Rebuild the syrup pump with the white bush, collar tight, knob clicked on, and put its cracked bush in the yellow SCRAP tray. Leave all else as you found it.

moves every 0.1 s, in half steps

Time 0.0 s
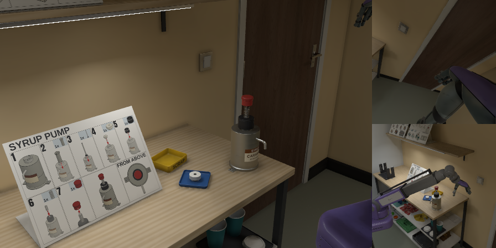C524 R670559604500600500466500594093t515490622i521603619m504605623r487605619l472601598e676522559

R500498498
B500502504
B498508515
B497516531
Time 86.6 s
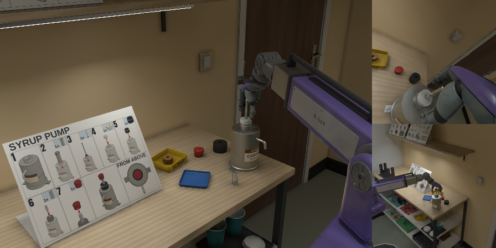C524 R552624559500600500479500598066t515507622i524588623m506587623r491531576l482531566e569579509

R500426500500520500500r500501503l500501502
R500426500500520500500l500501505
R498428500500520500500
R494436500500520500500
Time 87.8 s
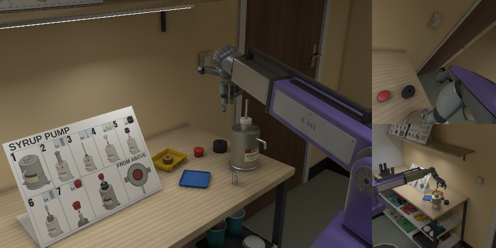C524 R535627575500600500534500594066t515507622i524588623m506588623r491532578l482532570e541577523

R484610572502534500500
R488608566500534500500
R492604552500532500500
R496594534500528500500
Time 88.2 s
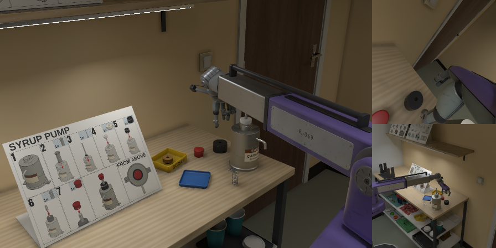C524 R532648587500600499555501584066t515507622i524588623m506588623r491532578l482532570e532595538

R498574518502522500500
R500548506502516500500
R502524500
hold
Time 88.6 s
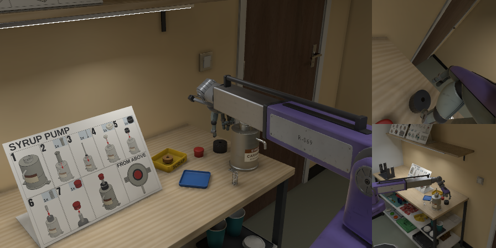C524 R532657588500600500562500578066t515507622i524588623m506588623r491532578l482532570e529605542

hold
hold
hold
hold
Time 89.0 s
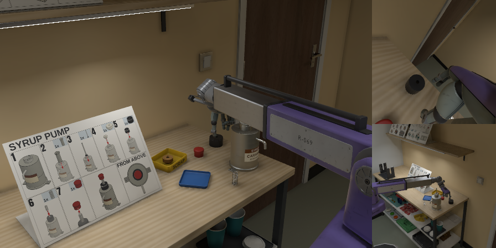C524 R532657588500600500562500578066t515507622i524588623m506588623r491532578l482532570e529605542

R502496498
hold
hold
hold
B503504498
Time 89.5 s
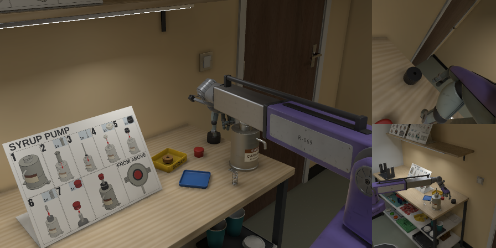C524 R532657588500600500562500578066t515507622i524588623m506588623r491532578l482532570e529605541

B511513489
B522524479
B529532472
B528531472
